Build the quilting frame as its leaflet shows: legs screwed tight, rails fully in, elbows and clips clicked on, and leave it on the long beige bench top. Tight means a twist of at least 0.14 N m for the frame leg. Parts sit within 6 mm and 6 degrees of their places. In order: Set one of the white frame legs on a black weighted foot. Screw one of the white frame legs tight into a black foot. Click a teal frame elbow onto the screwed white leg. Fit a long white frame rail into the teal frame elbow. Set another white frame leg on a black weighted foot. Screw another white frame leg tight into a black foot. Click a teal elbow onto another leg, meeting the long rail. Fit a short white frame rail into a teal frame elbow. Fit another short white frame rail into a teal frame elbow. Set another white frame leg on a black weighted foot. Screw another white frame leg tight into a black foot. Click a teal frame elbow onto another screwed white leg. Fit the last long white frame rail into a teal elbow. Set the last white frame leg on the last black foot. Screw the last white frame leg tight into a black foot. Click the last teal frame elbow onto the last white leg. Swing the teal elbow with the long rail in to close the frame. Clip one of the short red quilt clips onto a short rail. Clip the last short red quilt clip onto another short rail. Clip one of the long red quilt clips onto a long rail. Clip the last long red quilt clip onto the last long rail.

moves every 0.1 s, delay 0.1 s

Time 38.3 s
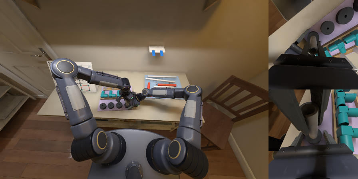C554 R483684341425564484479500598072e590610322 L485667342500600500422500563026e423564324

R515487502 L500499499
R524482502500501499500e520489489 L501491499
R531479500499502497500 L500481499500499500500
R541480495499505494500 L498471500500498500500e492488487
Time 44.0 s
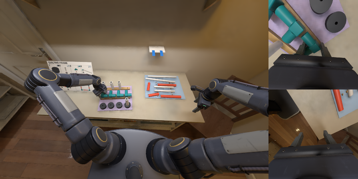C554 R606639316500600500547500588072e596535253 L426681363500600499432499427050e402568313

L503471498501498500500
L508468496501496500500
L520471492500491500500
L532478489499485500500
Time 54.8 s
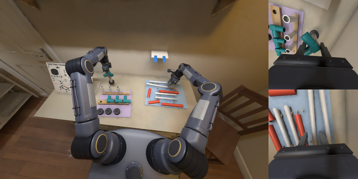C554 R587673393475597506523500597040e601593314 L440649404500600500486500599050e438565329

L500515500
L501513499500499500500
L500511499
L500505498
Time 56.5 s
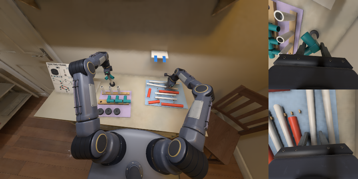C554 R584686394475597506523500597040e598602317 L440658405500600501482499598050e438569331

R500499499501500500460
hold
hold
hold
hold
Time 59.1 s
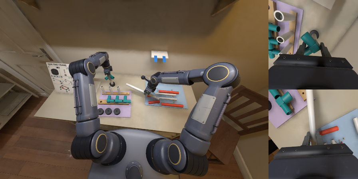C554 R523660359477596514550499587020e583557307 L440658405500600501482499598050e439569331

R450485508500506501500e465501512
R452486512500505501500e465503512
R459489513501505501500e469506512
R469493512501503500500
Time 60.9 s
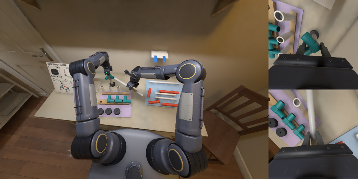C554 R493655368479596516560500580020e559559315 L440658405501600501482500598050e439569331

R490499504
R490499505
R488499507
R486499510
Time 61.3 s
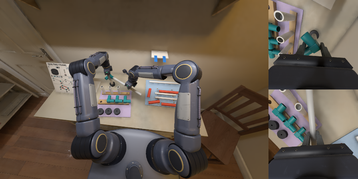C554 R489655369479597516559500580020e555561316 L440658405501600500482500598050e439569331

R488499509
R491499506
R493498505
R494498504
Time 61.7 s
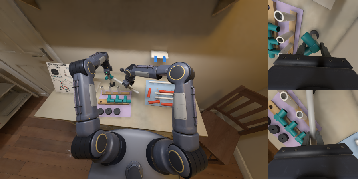C554 R484655373479597516559500580020e551564318 L440658405501600500482500598050e439569331

R497499502
hold
hold
hold
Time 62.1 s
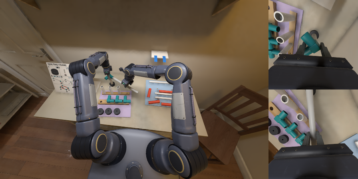C554 R483655374479597515559500581020e550565319 L439658405501600501481500598050e438569331

Re502506504
Re509512507
Re514518510
Re515522511
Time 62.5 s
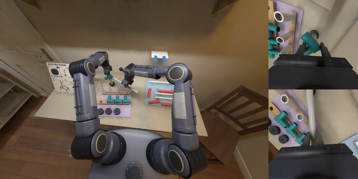C554 R483655374479597515559500581020e552567320 L440658405501600501482500598050e438569331

Re514523511
R498499500e514526511
Re513526510
Re510526509
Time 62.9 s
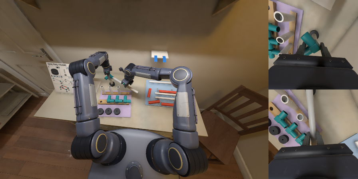C554 R483655374479597516559500580020e558576324 L439657405501600501482500598050e438569331

Re506521507
L503499498500500500500
R499498501
hold
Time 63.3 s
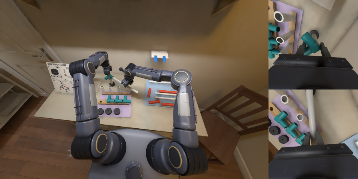C554 R483655374479597515559500580020e562583326 L439657405501600501481500598050e438569331

hold
R501498498 L503500497500500500515
R503498497501500500519 L503499497
L502491498
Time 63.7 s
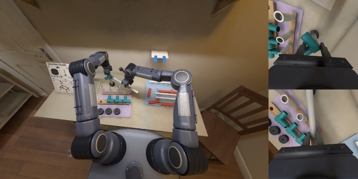C554 R483655374479597515559500580020e562583326 L440657405500600501481499598050e439569331

R502497498 L502481497500501500500
R503491497 L502473496500503500500
R505484494500500501511 L502473492500506500500
R506482487501500502500 L503481486500511500500
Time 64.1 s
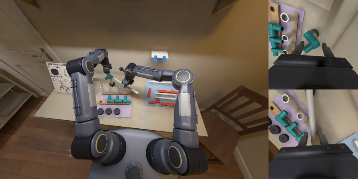C554 R484652373479597516559499581040e563581326 L440650404500600501484499599065e439566329

R508485478502500502500 L504491479500516500495
R508496466502500503500e524488491 L505498476499519500500
R508505456503500505505e527489489 L505500476500519500493
R509510452504500506500e526488487 L505502477500518500500
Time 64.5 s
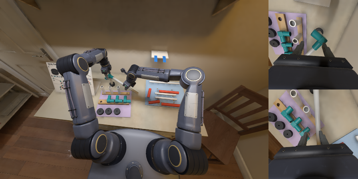C554 R487649363476595519559499580045e570575323 L442647396500600500508500600065e437558324

R509511450504500506503e522486486 L504502476500519501500
R508511452504500506500e517486488 L505502477500519500500
R506511457504500506506e511489490 L505502478499519500496
R498510475505500508500 L504502478499519500500
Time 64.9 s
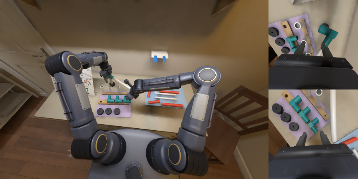C554 R490654343467591525560499580054e579569317 L443648386500600501536499593054e434552318

R489509496506500509503 L504503477500519500500
R481505519506500509500 L504506479500517500500
R475504533506500508505 L504511481500515501500
R467507525506499508500 L503514489500509500500
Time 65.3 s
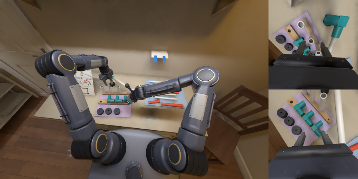C554 R484657344456584533560500580062e580570318 L445650377500600500560500580054e431548314

R461512508507499509503e480533520 L501515495
R465516484506500508500e482539519 L500510498
R469517467505501507503e481542517 L500503498
R473516460505500506500e480544514
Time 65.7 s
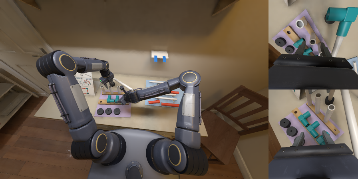C554 R470663344447575539559500581068e572583325 L445656375500600500564500577054e431549314

R474516459505500506503e476544512
R475516459505500506500e472546509
R476515462504500506500e471541506
R478515472503500505500
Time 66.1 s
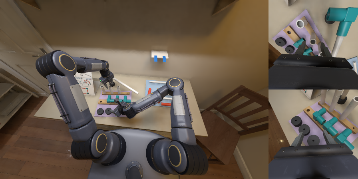C554 R458670327441568544559500580071e562601330 L445655375500600500564500577054e431549314

R482515484502500503500
R486514496
R490510502
R495505503
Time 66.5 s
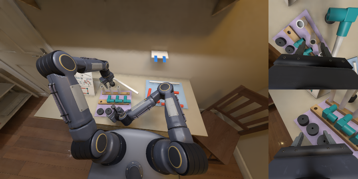C554 R451677322439564546560500580071e552613331 L445656375500600500564500577054e431549314

hold
R501499499501500500500
hold
L501499499
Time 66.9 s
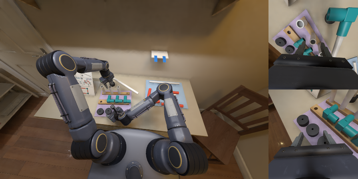C554 R450677323439564546560499580071e551614331 L445656375500600500564500577054e431549314

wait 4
L502499499
hold
hold
hold
R496503501 L500507499
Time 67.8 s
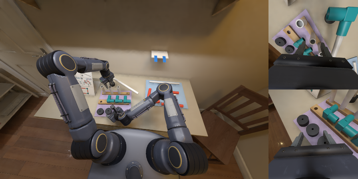C554 R450677323439564546560499580071e551614331 L446656375500600500564500577054e431549314

R490508504499500501500 L500516499500501501500
R487511507 L499523499
R487512508 L500524499
R489511507 L500521498500500500500
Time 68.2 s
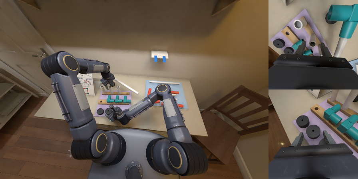C554 R446681325438564545560501580071e548617330 L445662376499600500564501576054e432552317

R492509504 L501516498
R497504502 L501508499
L501502499
hold
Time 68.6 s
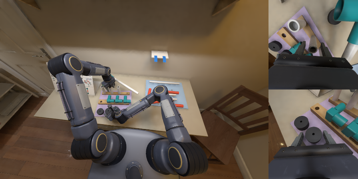C554 R442684327438564545560501580071e546619330 L445669375499600500564501576054e432555321

R500499499500499500460 L501499499500500500464
R500499499500499500460
R501499499500500500460
hold
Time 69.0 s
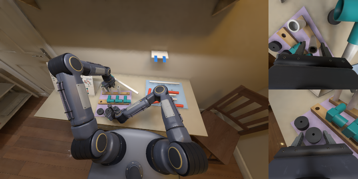C554 R442684327438564545559501581071e546619330 L445669375499600500564501576054e432556321

R501499499501500500460
R500499499501500500490
R500499499500500500490
R500500499500500500490
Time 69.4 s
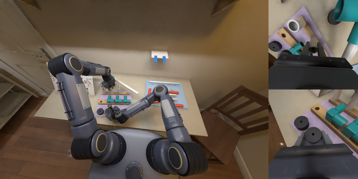C554 R442684327438564545559500581057e546619330 L445669375499600500564501576027e432556321

hold
hold
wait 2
L500490499e496498496
L501480499
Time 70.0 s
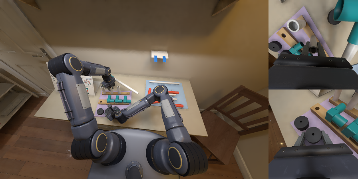C554 R442684327438564545559500581057e546619330 L445669375499600500564501576026e432556321

L500472496500499500500
L501469492500496500500
L500476481500491500500
L500485470500486500500
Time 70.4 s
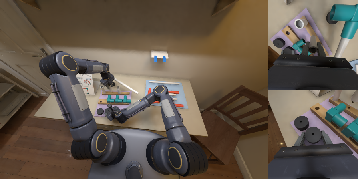C554 R442684327438564545559500581057e546619330 L445659374499600500562500578026e431550315

L500494464500483500500
L500497463500481500500
L500499463500481500500
L500499462500482500500
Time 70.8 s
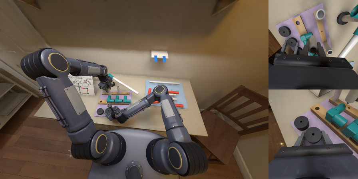C554 R442684327438564545559500581057e546619330 L445655360500600500542500591026e431542305

L499499461500482500500
L499499463500482500500
L499499463499482500500
L499499462499481500500
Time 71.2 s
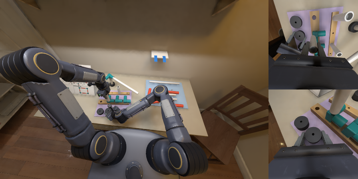C554 R442684328438564545559500581057e546619330 L444655345500600500516500599026e432536296

L500499462500482500500
L500500466500484500500
L500505477500489500500
L500511488500494500500
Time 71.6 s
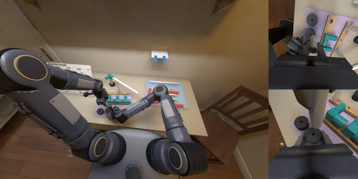C554 R442684328438564545559500581057e546619330 L444655329500600500489500599026e432532287

L500515496
L501514498
L501508499e500504511
Le498502504
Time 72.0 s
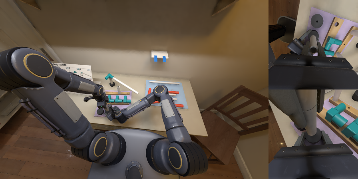C554 R442684327438564545559501581057e546619330 L444661326500600500484500599026e433533291

L500499499
hold
hold
hold
L501503500
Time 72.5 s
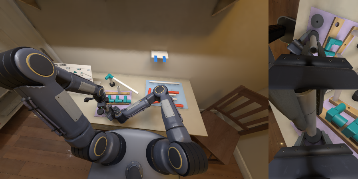C554 R442684328438564545559500581057e546619330 L444662326500600500484500599026e432533292

L501506501
L500507500501499500500
L500507499
L501506499
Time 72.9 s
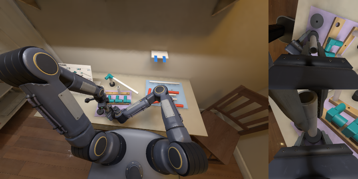C554 R442684327438564545559501581057e546619330 L444665327500600501483499599026e433534295

L501505499
hold
hold
L500500499500523500500
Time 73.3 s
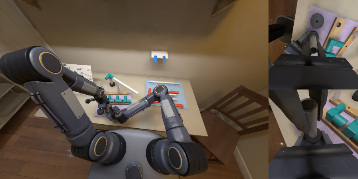C554 R442684328438564545559501581057e546619330 L444666327500600501483499599026e434535297

L500500499500546501500
L500500499500556501500
L500500499500556501500
L500500500500556500500
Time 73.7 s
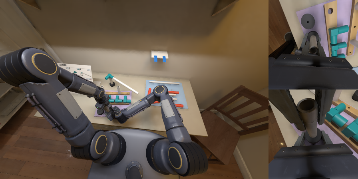C554 R442684328438564545559501581057e546619330 L444666327500600501545499589026e430536296

L500500500500557501500e483507500
L501500500500558501500
L501500500500556501500
L501500501500556500500
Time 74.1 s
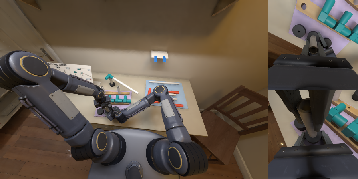C554 R442684328438564545559501581057e546619330 L444666326500600500596500526026e423538296

L501500501500556500500
L502501500500557501500
L502501500500556501500
L502501500500556500500
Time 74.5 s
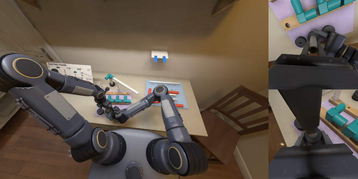C554 R442684328438564545559501580057e546619330 L444666327500600500585500447026e419540295

L502501500500557500500
L502501500500557500500
L502501500500556500500
L503501500501556500500e488508500
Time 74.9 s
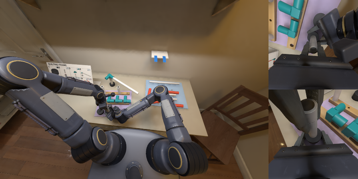C554 R442684328438564545559501580057e546619330 L443666327500600500517500401026e414542295

L503501499501556500500
L503501499500556500500
L502501499500557500500
L502501499500557500500
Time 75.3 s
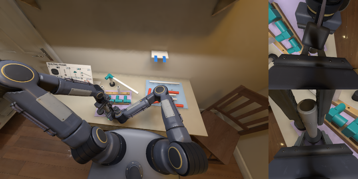C554 R442684328438564545559501580057e546619330 L444666327499600500439500421026e410545294

L502501499500556500500
L502501499500556500500
L502501499500556500515e487510500
L502501498501557500512
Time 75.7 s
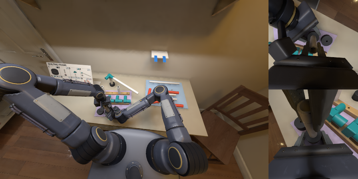C554 R442684328438564545559501581057e546619330 L444666327499600500400499491026e406548294

L501501498501553500500
R501499499 L501500499500534500500
L501499499500509500500
L501499499500480500500
